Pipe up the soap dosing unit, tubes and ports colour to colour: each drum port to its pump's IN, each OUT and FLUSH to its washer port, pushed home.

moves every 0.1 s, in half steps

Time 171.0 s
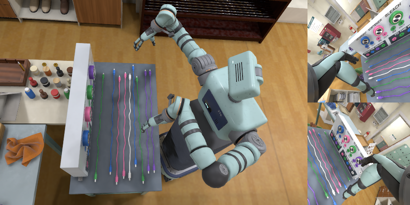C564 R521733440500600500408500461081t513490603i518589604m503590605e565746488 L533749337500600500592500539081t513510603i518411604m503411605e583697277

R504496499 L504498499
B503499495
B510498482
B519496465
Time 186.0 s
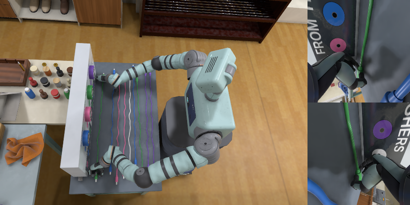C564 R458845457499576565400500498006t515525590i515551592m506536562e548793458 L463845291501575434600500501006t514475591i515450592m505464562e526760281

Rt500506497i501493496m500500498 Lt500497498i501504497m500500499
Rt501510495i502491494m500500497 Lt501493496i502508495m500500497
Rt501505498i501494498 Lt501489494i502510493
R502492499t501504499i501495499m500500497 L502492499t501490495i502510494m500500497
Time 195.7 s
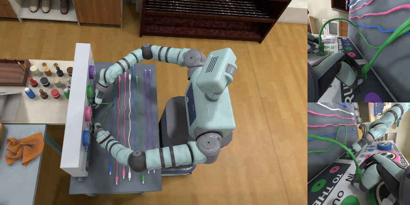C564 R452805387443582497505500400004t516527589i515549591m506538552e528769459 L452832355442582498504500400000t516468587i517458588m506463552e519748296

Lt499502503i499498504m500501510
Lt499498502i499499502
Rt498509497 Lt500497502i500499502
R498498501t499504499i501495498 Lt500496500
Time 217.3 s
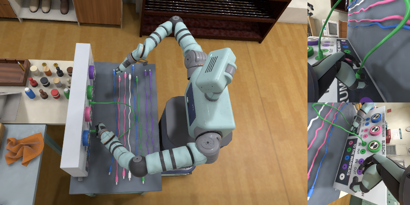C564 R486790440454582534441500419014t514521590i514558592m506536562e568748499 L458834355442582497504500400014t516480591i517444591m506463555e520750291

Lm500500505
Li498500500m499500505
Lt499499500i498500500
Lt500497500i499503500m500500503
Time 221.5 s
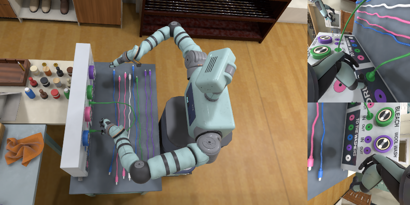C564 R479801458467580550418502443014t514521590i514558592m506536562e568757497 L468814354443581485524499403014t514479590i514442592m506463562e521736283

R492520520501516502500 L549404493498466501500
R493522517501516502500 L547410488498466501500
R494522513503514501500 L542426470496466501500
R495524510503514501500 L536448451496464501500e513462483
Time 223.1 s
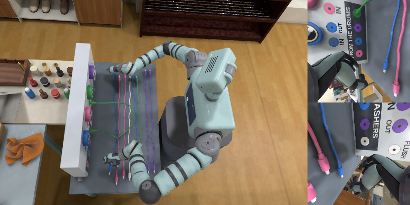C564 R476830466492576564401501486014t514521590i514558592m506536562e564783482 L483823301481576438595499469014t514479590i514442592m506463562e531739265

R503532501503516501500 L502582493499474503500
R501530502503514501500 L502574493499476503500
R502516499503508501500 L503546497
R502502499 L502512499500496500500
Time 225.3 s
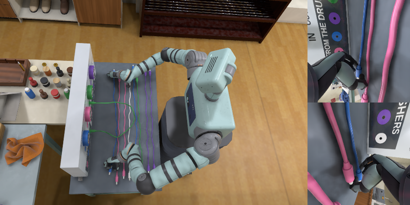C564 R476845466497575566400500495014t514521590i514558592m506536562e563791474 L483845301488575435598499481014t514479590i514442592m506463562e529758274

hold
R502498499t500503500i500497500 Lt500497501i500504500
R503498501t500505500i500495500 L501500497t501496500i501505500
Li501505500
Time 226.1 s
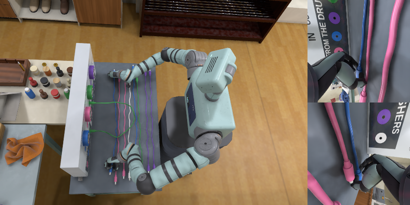C564 R476845466497575566400500495006t514525590i515551592m506536562e563791474 L483845301488575435598499481006t514475591i515449592m506463562e529759274

R502500499t501502498i501496498m500500499 Lt501496498i501505498m500500499
Rt501507497i501493496m500500497 Lt501491496i502509495m500500497
R502498499t501511496i502490495 L502498499t502488494i503512493
R502490499t501509496m500500497 L503490501t502488495i502511494m500500497
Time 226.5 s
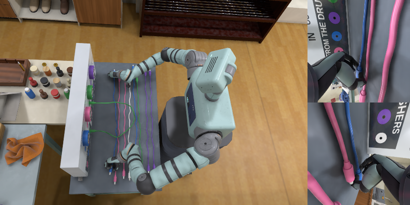C564 R476845466497575566400500495004t515526590i515550591m506536560e563791474 L483845301488575435598500482004t514474590i517451591m506463560e529758274

R501480497t501510496i502490495m500500497 L503482503m500500497
R501468496t501507497i501493497 L501468504t502491496i499509495
R502460495t500503499i500496498m500500497 L501460504t501494498i500506497m500500497
R503470497 L503472501t501496498
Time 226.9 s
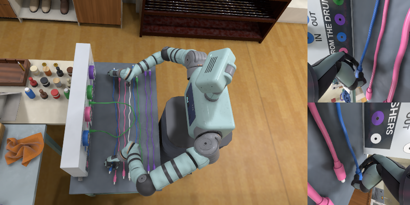C564 R476839466497575566400500495004t515527590i515550591m506536557e563790475 L483839301488575435598499481004t514474590i516451592m506463557e529755272

Ri501495498m500500497 Lm500500497
Lt501495498
Li501505498
R502490499500496500500m500501499 L502492499500504500500m500499499
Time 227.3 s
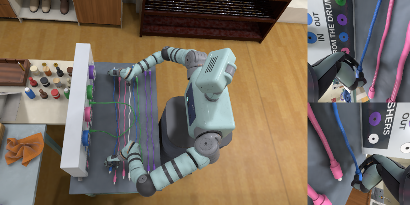C564 R476838466497575566400500495005t514526590i515550591m506536554e563790476 L483838301488575435598499482005t515474590i516451592m506463554e529755272

R502454495497484499500e502470529 L503466501500514500500e500466487
R506416492497472499500e507446550 L503438503502524499500e503442473
R507400491497466499500t501505498m500501499 L506428504501530497500e509432465
R506398492499464498500t501506498i501494497 L506426504501532497500t500494498i500506497m500500499e513430466
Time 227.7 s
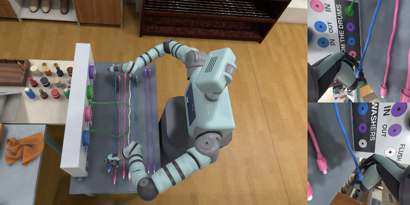C564 R476824464485576563403501477005t515526590i515550591m506537553e565780485 L483828302478576438594499465005t515474590i516451592m506462553e530744267

R505404483499462498500t501507497i501493496 L503426503504532499500t500493497i500507496
R504412475497464497500t501508497i502492496 L501428504504532499500t500492496i501508495
R506426457497464497500t501509496i502491495 L503432508501530497500t501491496i502509495
R506438440497464499500t501510496i502490495 L503436514501530497500t501490495i502510494
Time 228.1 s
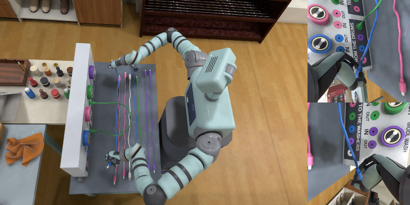C564 R476805458470577556413502451005t515527590i516550591m506538553e565765493 L483812304465577447583498444005t515474590i515451591m506462552e535730259

R507454425497464499500 L502442525501532497500t501491496i502509495e517452489
R507464413497462497500t501511495i501489494 L501448533501532497500t501490496i502510495e509454497
R507468406497462497500 L500456542504530499500t501491497i502509495e504464505
R507474406497464497500 L499466551503530497500t500495498i501506497
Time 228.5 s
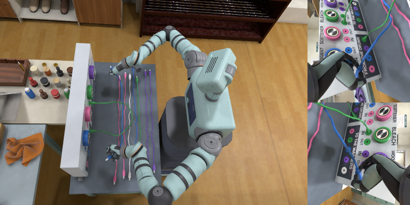C564 R477798439457579545430503428005t515527590i515549591m506538553e560763492 L483802312455578457567498426005t515474590i516451592m506462552e538720258

R503478414497464499500 L498464558501532497500
R499494422497464499500 L500472559502532499500t500496498i500505497
R493514439497462499500 L498476558504532499500
R486536454497462497500 L492480556503532497500
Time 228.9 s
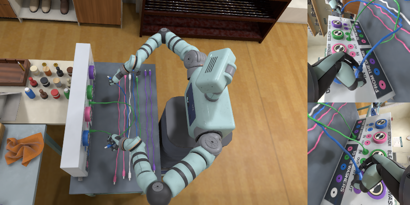C564 R476797422448580531453502412004t515527590i515549591m506538553e553764488 L482795326447580470547498412005t514474590i515451592m506462552e536716262

R477560472497464497500 L483490547501532497500i501506497
R469578486497464499500 L471504538502530499500
R467586491497464499500 L461518527504530499500
R466588493497464497500 L453526517503532497500t500494498i501507497
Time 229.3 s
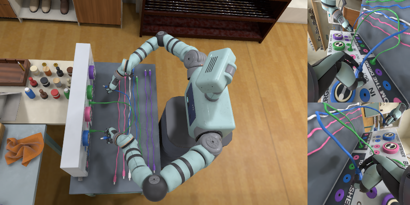C564 R469814417443581514479502402004t515527590i515549591m506538553e550767484 L475797335443581484524499403005t514474590i515451592m506462552e532716267

R466588493497464497500e466518463 L448530510503532497500t500493498i501508496
R464582496500466500500e468534452 L448530508504528499500t501492497i502509495
R460558495500476500500 L453522504502518499500t501491496i502510494
R460530495500488500500 L460512502t501489495i502511494
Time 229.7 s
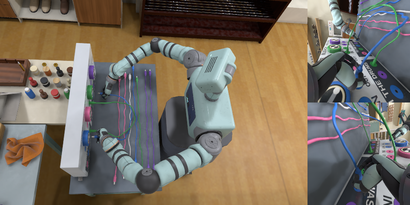C564 R460832416443582499502500400004t515527590i515549591m506538553e543773475 L463803337443582497504500400005t513474590i515451591m506462552e526720274

R475512496 L478504499
R495500498501498502500 Lt501491496i502510495
Rt501509497i502490495 Lt501494498i501506497
Rt500505498i501493497 Lt501496498
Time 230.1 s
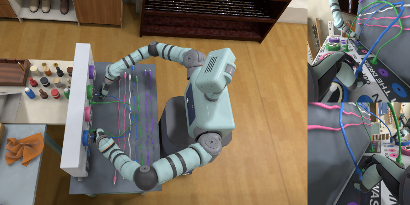C564 R457833415443582497505500400004t515527590i515549591m506538553e541775471 L460804337443582497504500400005t513474590i515451592m506462552e525721276

Rt500504499i501495498
Li501506497
hold
R495498498t500505498 L496502501
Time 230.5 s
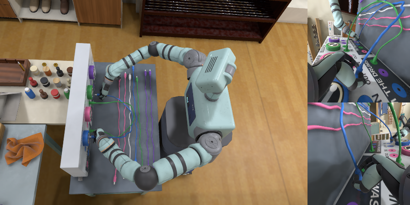C564 R457834415443582498505500400005t515526590i516550592m506538553e541775471 L460804338443582497504500400005t514474590i515451592m506462552e525721276

R490502495 L489508506
R488502496 L487506505
R489498498 L489500500
R491496499 L491498499
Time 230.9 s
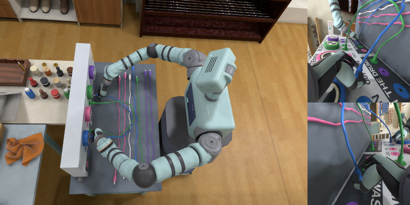C564 R454834415443582497505500400005t515526590i516550592m506538553e539776468 L457806338443582497504500400005t514474590i515451592m506462552e524722278

R491496499 L491496499
R491496499t500506498i500494497 L495496498
Rt500507497i501493496
Rt500509497i501492496 L497498499t500494498i501507496
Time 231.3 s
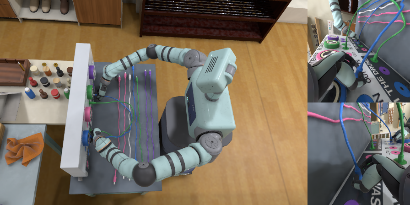C564 R452834415443582498505500400005t515526590i515549591m506538553e538776467 L456806338443582497504500400005t514474590i515451592m506462552e523723279

Lt500493497i502508495
Rt501505499i501495498 Lt500491497i502509495
Lt500490496i502510494
R500494500t501505498 L500494500t501489496i502511494
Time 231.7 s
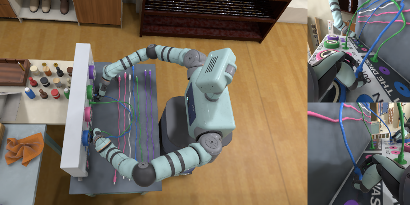C564 R452834414443582498505500400005t515526591i515549592m506538553e538776467 L456806338443582497504500400005t514474590i516451591m506462552e523723279

R500492500 L498490501t501489495
R498492501 L496490499
R496492499t500507497i501493496 L493492498
R494496500t500508497i501492496 L492496496
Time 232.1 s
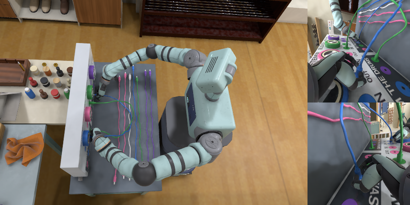C564 R452833414443582498505500400005t515526590i515549592m506538553e537776467 L455805338443582498504500400005t515474590i516451591m506462552e523722280

R494500500t501509496i502491495 L492498496
R494500500t501510496i502490495 L493500498
R494498502t501511496i502489494 L494498500
hold
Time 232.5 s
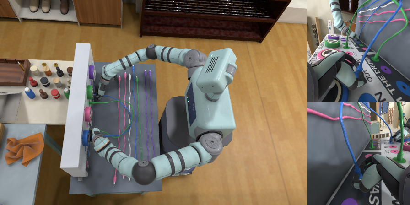C564 R451834415443582498505500400005t516527590i516550591m506538553e537776466 L454805338443582498504500400005t515474590i516451591m506462552e523722281

R496496499t500511495 L495496498
hold
hold
R498496501
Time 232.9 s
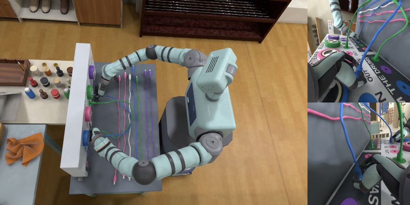C564 R451833415443582498505500400004t516527590i516550592m506538553e537776465 L454805338443582498504500400005t515474590i516451591m506462552e523722281

R500496500
R499498498
R496500499
R494500500
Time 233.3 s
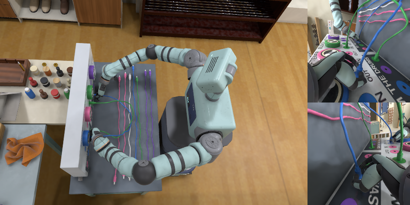C564 R451834414443582498505500400004t516527590i516550592m506538553e537776465 L454805338443582498504500400005t515474590i516451591m506462552e523722281

R494498502
hold
R494496500
hold
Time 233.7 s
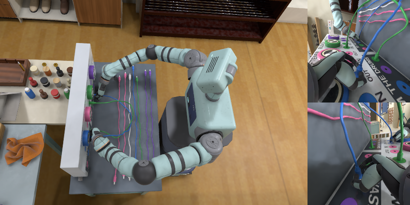C564 R451833415443582498505500400004t516527590i516550592m506538553e537776465 L454805338443582498504500400005t515474590i516451591m506462552e523722281

hold
Lt498489495
hold
Rt499508497i501491495 Lt499492497i501509495
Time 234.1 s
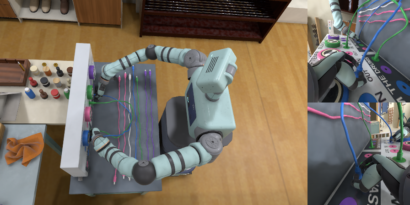C564 R450833415443582498505500400004t516527590i516550592m506538553e536776465 L454805338443582498504500400005t515474590i516451591m506462552e523722281

R500498500t500503499i501497498 L499498498t500497499i500503499
Rt500499500i500501500 L504496499t500501500i500499500
R504498501t500499500 L506496498t500502500i500499500
R509498501t500498500i500502500 L508498497t500502500i500499500
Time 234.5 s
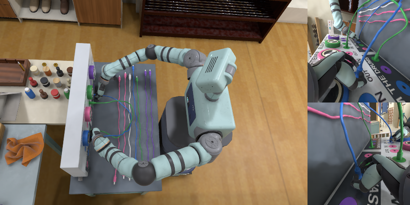C564 R450833415443582498504500400007t516526590i516551592m506538553e537776466 L455805338442582497504500400007t515475590i516449592m506462552e523722280

R518498502t500497500i500502500 L515496499t500503500i500498500
R524498502t500495500i500504500 L523494498t500504500i500494500m500500502
R523496500t500497500 L522494496i499494499m500501505
R522496501t499500500i499503500m500500501 L518496496t499500500m500501507
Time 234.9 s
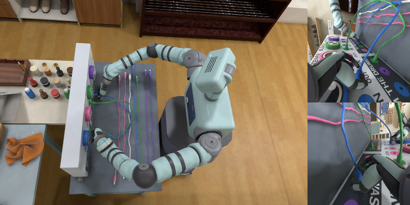C564 R453834415443582498505500400012t516522590i516554592m506538553e539776469 L457805338442582497504500400012t515479590i516446592m506463553e524721277

Rt499501500m500499505 L510496499i499499500m500501506
R504496499 Lm500500505
Rm500500505
Rt499500501m500500505
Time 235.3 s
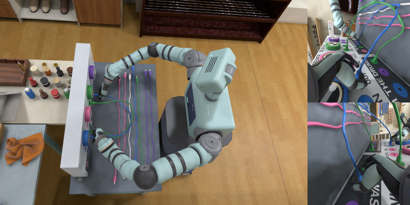C564 R455834415443582498505500400012t515522590i515557592m506537558e540776470 L459805338443582497504500400012t514478590i515443592m506464561e525721277

hold
Rt499500500m500499503
hold
L506498498
